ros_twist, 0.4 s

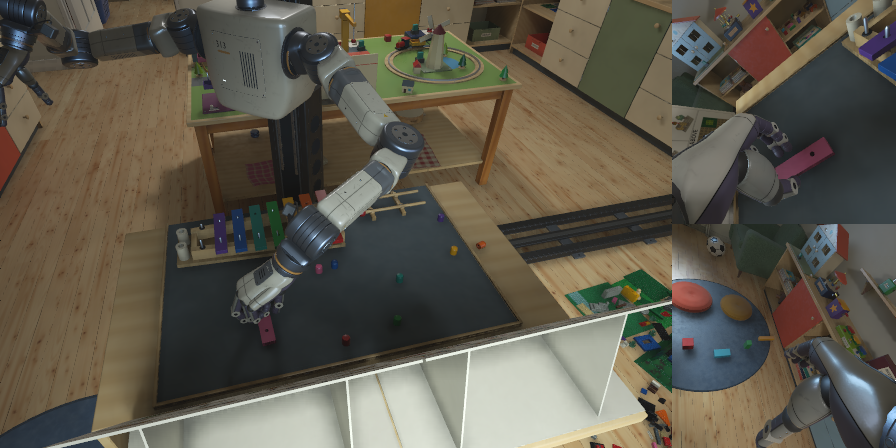R 536 -321 251, 0 0 -100, 100 0 0, 96, tips 15 -12 123, 21 106 124, 4 106 125, -13 107 122, -28 104 102. L 625 400 38, 0 0 -100, -71 70 0, 33, tips 15 -22 124, 23 -70 125, 6 -71 125, -10 -40 66, -21 -39 60. Base. Camera 1007 771 720, -66 -36 -66, -48 88 0

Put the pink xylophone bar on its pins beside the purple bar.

right_twist: {linear: {x: 0.000, y: 0.000, z: 0.000}, angular: {x: 0.00, y: 0.00, z: 0.00}}
right_gripper: {position: 0.096}
right_thumb: {thumb_x: 0.000, thumb_y: 0.000, thumb_z: 0.000}
right_index: {index_x: 0.000, index_y: 0.000, index_z: 0.000}
right_middle: {middle_x: 0.000, middle_y: 0.000, middle_z: 0.000}
right_ring: {ring_x: 0.000, ring_y: 0.000, ring_z: 0.000}
right_little: {little_x: 0.000, little_y: 0.000, little_z: 0.000}
left_twist: {linear: {x: 0.000, y: 0.001, z: -0.038}, angular: {x: 0.00, y: 0.00, z: 0.00}}
left_gripper: {position: 0.028}
left_thumb: {thumb_x: 0.000, thumb_y: -0.012, thumb_z: 0.000}
left_index: {index_x: 0.000, index_y: 0.010, index_z: 0.000}
left_middle: {middle_x: 0.000, middle_y: 0.010, middle_z: 0.000}
left_ring: {ring_x: 0.000, ring_y: 0.000, ring_z: 0.000}
left_little: {little_x: 0.000, little_y: 0.000, little_z: 0.000}
cmd_vel: {linear: {x: 0.000, y: 0.000}, angular: {z: 0.000}}
